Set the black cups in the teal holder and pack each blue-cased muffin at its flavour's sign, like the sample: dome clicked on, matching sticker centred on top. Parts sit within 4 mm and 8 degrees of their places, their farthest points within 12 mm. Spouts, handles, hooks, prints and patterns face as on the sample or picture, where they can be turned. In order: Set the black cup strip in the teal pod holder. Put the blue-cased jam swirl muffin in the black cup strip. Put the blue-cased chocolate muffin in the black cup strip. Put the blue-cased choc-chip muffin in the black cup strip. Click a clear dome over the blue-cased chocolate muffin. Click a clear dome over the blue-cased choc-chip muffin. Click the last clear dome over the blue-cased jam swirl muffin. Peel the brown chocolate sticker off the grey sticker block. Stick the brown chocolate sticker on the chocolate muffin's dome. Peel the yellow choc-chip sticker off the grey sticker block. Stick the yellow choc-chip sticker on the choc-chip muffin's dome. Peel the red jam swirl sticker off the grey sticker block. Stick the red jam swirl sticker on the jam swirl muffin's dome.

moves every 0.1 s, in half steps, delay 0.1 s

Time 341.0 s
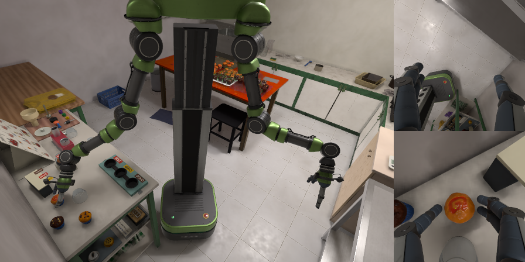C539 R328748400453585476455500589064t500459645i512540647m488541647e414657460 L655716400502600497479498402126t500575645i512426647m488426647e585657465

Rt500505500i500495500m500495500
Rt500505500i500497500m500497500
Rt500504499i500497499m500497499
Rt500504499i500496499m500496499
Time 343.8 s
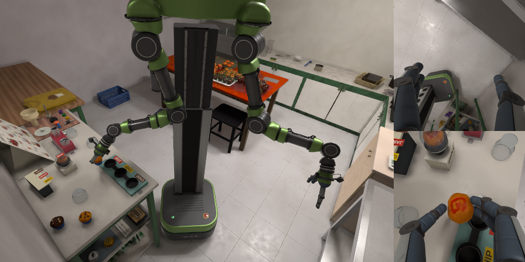C539 R364729457451585516533501595044t500467646i512528646m488530647e478658482 L655717400502600497479498402126t500575645i512426647m488426647e585657465

R544530536500522500500
hold
R508512509500506500500
hold
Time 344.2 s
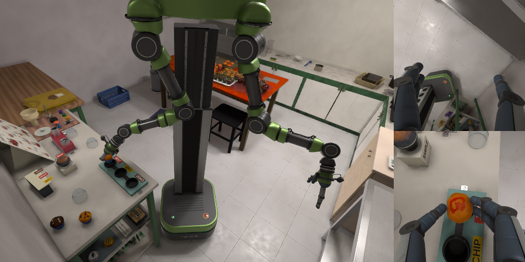C539 R374733465454585524546500589044t500467646i512528646m488530647e486654483 L655717400502600497479498402126t500575645i512426647m488426647e585657465

hold
R498500502
hold
hold
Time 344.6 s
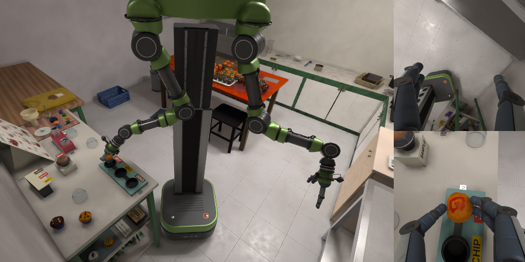C539 R374734465454585524547500588044t500467646i512528646m488530647e486654483 L655717400502600497479498402126t500575645i512426647m488426647e585657465

hold
R497516505
R497530505
R497544505
R497546505
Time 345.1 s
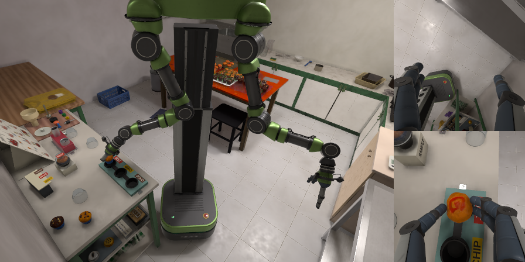C539 R374736465454585524547500588044t500467646i512528646m488530647e486654483 L655717400502600497479498402126t500575645i512426647m488426647e585657465

R497542505
R498534502
hold
hold
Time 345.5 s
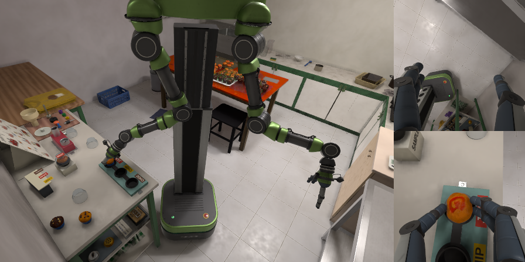C539 R374743465454585524547500588044t500467646i512528646m488530647e483656482 L655717400502600497479498402126t500575645i512426647m488426647e585657465

R498504502
hold
hold
hold
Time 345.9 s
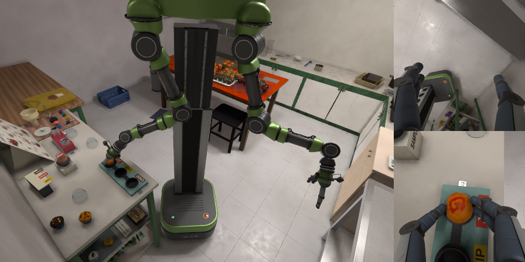C539 R374743465454585524547500588044t500467646i512528646m488530647e483656482 L655717400502600497479498402126t500575645i512426647m488426647e585657465

Ri500500501
Rt500499500i500502501m500500499
Rt500495500i500507500m500505500
Rt500492500i500511500m500510500
Rt500492500i500511500m500510500
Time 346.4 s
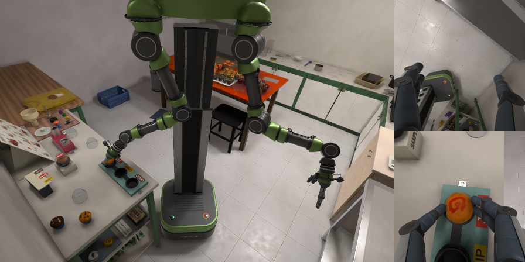C539 R374743465454585524547500588048t500466646i512530647m488531647e483656482 L655717400502600497479498402126t500575645i512426647m488426647e585657465

Rt500494500i500508500m500508500
Rt500497500m500504500
hold
hold
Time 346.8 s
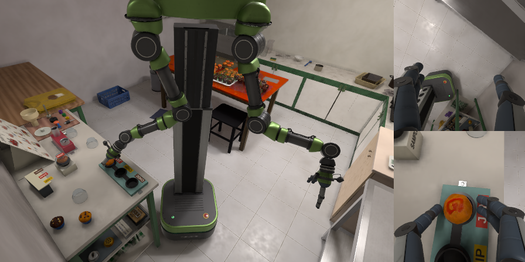C539 R374743465454585524547500588066t500458646i512540647m488541647e483656482 L655717400502600497479498402126t500575645i512426647m488426647e585657465

R498490502
R498474502
R502460510
R509454523
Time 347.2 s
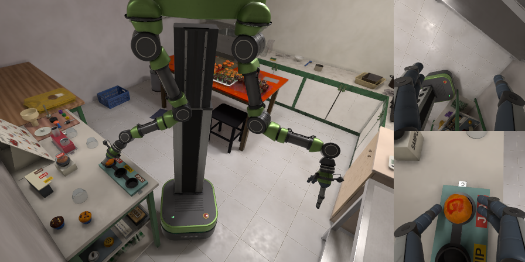C539 R374743465454585524547500588066t500458646i512541647m488541647e483656482 L655717400502600497479498402126t500575645i512426647m488426647e585657465

R518464539
R527482554
R522502549
R515522536
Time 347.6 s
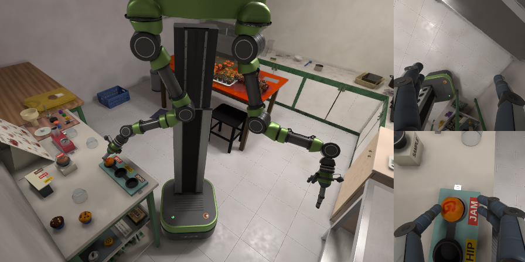C539 R376736470454585524547500588066t500458646i512541647m488541647e489653478 L655717400502600497479498402126t500575645i512426647m488426647e585657465

R506532519
R502534510
R499526504
hold
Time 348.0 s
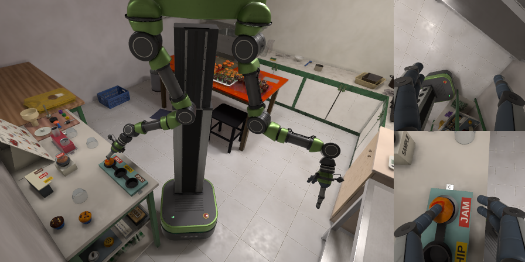C539 R379739474454585524547500588066t500458646i512541647m488541647e489653472 L655717400502600497479498402126t500575645i512426647m488426647e585657465

hold
hold
hold
hold
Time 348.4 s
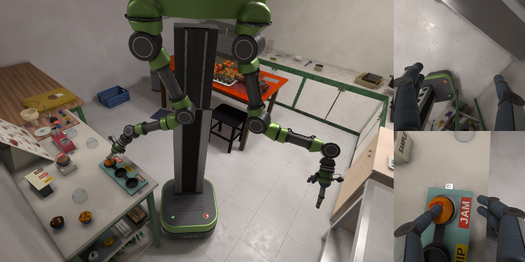C539 R379741474453585524547501588066t500458646i512541647m488541647e489653472 L655717400502600497479498402126t500575645i512426647m488426647e585657465

R496484503
R493464497500498500500
R482444481502492500500
R467436458502484500500
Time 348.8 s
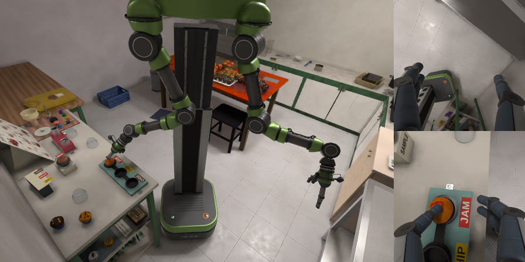C539 R379739474453585524547501588066t500458646i512541647m488541647e489653472 L655717400502600497479498402126t500575645i512426647m488426647e585657465

R449440429500476500500
R434450405500472500500
R428464386500470500500
R426476376500470500500
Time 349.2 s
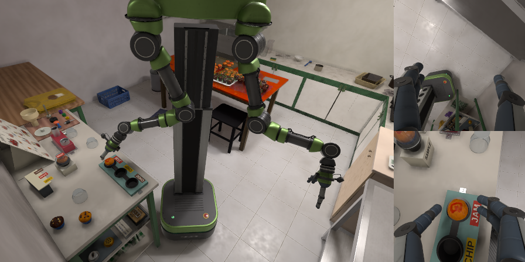C539 R372730465451585520537500593066t500458646i512541647m488541647e487654479 L655717400502600497479498402126t500575645i512426647m488426647e585657465

R431484371498468500500
R435488368498468500500
R441492367498468500500
R442494365498468500500
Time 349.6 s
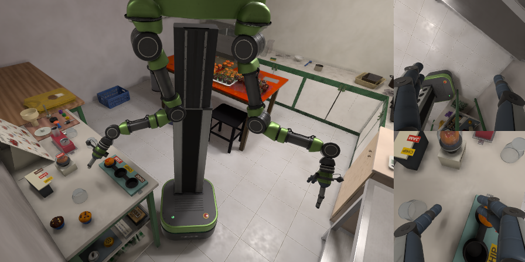C539 R361727445448585511521500598066t500458646i512541647m488541647e472659485 L655716400502600497479498402126t500575645i512426647m488426647e585657465

R448496364500468498500
R450498363498468498500
R456500362500468498500
R460504361498468500500
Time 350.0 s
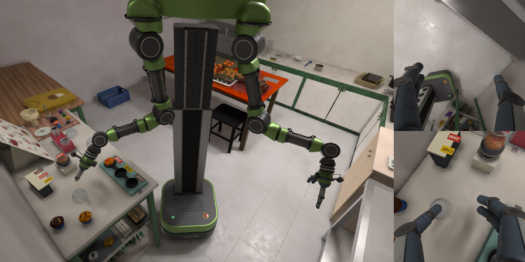C539 R354726426447585504506499600066t500458646i512541647m488541647e456663481 L655717400502600497479498402126t500575645i512426647m488426647e585657465

R465504358498468500500
R469508357498468500500
R474512358498468500500
R478518360500468500500
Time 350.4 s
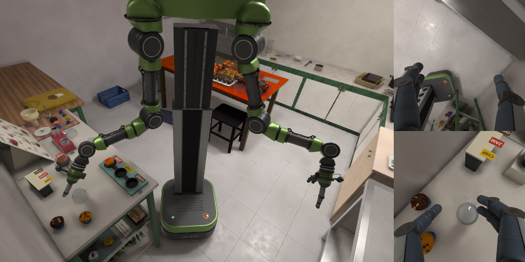C539 R347727400447585493487500599066t500458646i512541647m488541647e442664472 L655716400502600497479498402126t500575645i512426647m488426647e585657465

R483528367500470500500
R488538380500472500500
R492544410498476498500
R496544442498482498500
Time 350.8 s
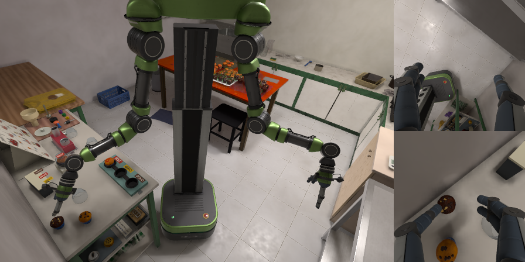C539 R344730380449585486472499596066t500458646i512541647m488541647e429661459 L655716400502600497479498402126t500575645i512426647m488426647e585657465

R498530472498488498500
R500516490
hold
hold
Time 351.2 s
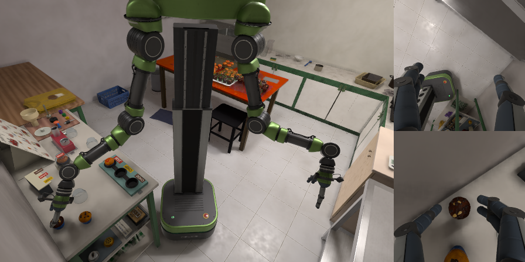C539 R343737370451585480463500593066t500458646i512541647m488541647e423658453 L655716400502600497479498402126t500575645i512426647m488426647e585657465

hold
hold
R500514500
R500528500
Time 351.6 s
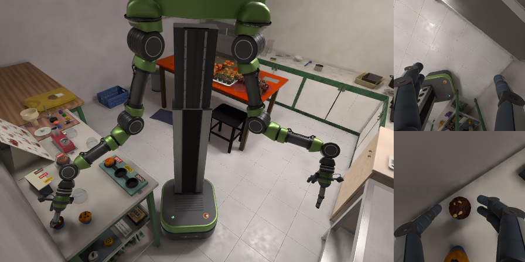C539 R343737370451585480462500593066t500458646i512541647m488541647e422658453 L655716400502600497479498402126t500575645i512426647m488426647e585657465

R500542500
R500548502
R500546502
R500538502
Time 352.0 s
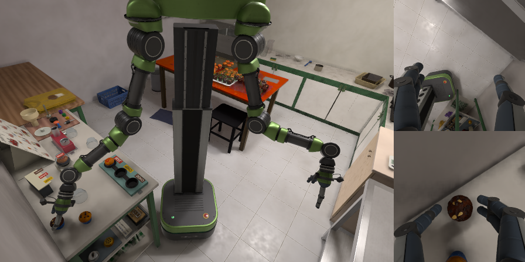C539 R343744370451585480462500593066t500458646i512541647m488541647e420657451 L655716400502600497479498402126t500575645i512426647m488426647e585657465

R500524502
hold
hold
hold
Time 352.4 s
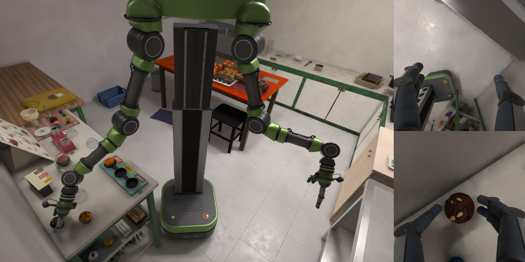C539 R343748370451585480462500593066t500458646i512541647m488541647e418656448 L655716400502600497479498402126t500575645i512426647m488426647e585657465

hold
hold
hold
R500498502
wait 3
Rt500508500i500492500m500492500
Rt500502500i500498500m500498500
Rt500504499i500497499m500497499
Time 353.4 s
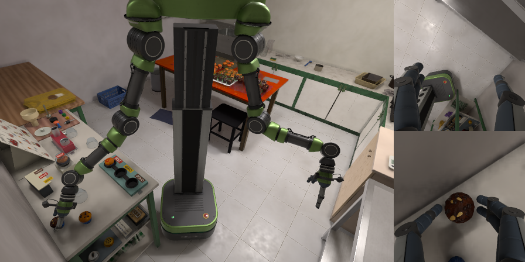C539 R344748370451585480462500593060t500461646i512538647m488538647e418656448 L655716400502600497479498402126t500575645i512426647m488426647e585657465

Rt500505500i500495500m500495500
Rt500505500i500495500m500495500
Rt500505500i500495500m500495500
Rt500502500i500499500m500499500
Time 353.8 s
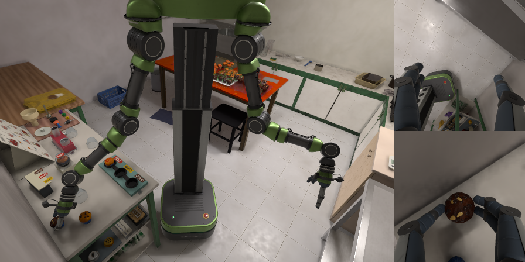C539 R343748370451585480462500593052t500465646i512534647m488534647e418656448 L655716400502600497479498402126t500575645i512426647m488426647e585657465

Rt500504499i500497499m500497499
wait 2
Rt500503500i500498500m500498500
Ri500498500
Rm500498500
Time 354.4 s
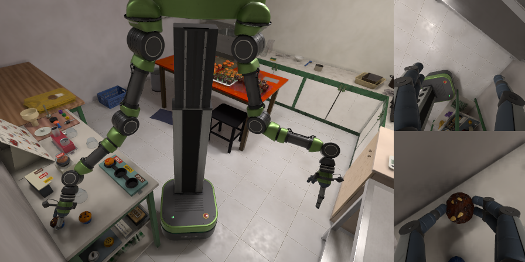C539 R343748370451585480462500593045t500469645i512531646m488531646e418656448 L655716400502600497479498402126t500575645i512426647m488426647e585657465

Rt500502500i500498500m500497500
R500494502i500498500
R502478502500498500500m500498500
R507458507500494500500t500501500
R527436525500484500500
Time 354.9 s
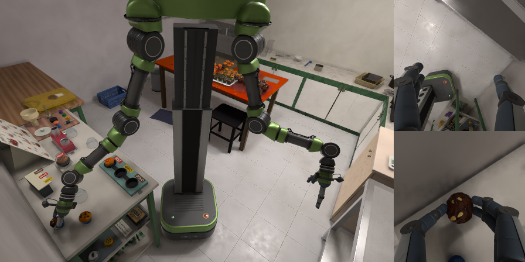C539 R344746370451585480462500592043t500470645i512530646m488530646e418656449 L655716400502600497479498402126t500575645i512426647m488426647e585657465

R550426547500474500500m500499500
R578430572500466500500t500501500
R595440589500462502500
R607454597500460500500m500499500
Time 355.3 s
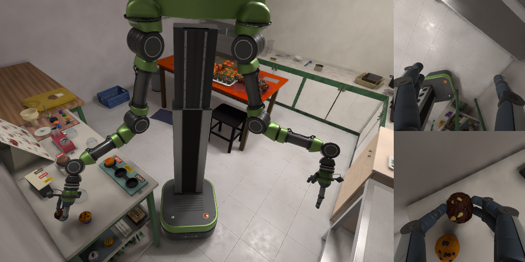C539 R352736377454585473450500586043t500470645i512530646m488530647e428661459 L655716400502600497479498402126t500575645i512426647m488426647e585657465

R612466602500458500500t500501500
R614476602500458500500
R616484601500458500500
R616488601500458500500t500501500i500500501
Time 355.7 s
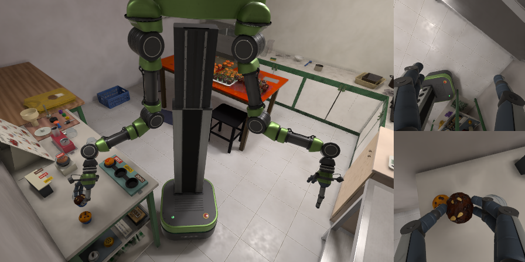C539 R367730390460585465434500575044t500469646i512530646m488530647e445664474 L655716401502600497479498402126t500575645i512426647m488426647e585657465

R616492601500458500500m500499500
R617494603500458500500i500499500
R617496603500458498500
R616498601500458498500
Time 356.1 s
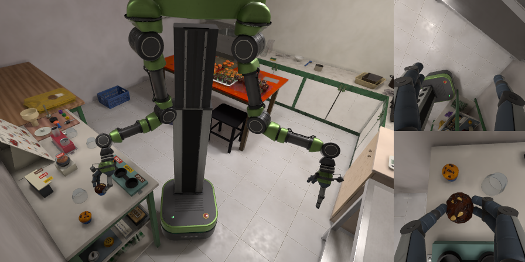C539 R388729408470584456417499556044t500469646i512530647m488531647e461662484 L655716400502600497479498402126t500575645i512426647m488426647e585657465

R614502600500458498500
R609508596500460500500
R602516592500462500500
R582524573502468500500
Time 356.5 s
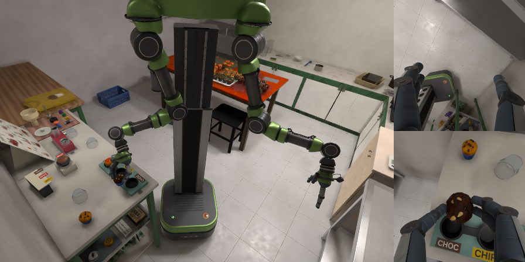C539 R406729424481584450407500536044t500469646i512530647m488531647e476658487 L655717400502600497479498402126t500575645i512426647m488426647e585657465

R559530551502476498500
R533526530
R513516516500492498500
hold
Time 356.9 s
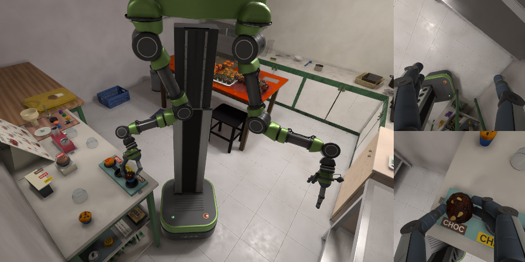C539 R416733431487585448403500523044t500469646i512530647m488531647e484655485 L655717400502600497479498402126t500575645i512426647m488426647e585657465

hold
hold
hold
hold
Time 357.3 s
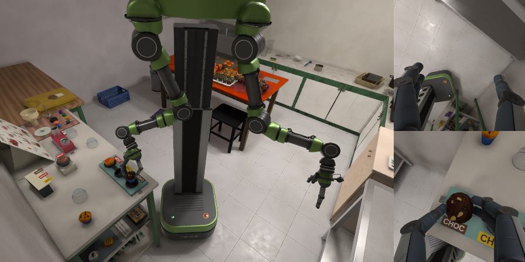C539 R417733432488584448402500522044t500469646i512530647m488531647e484655484 L655717400502600497479498402126t500575645i512426647m488426647e585657465

hold
R495502503
hold
hold
hold
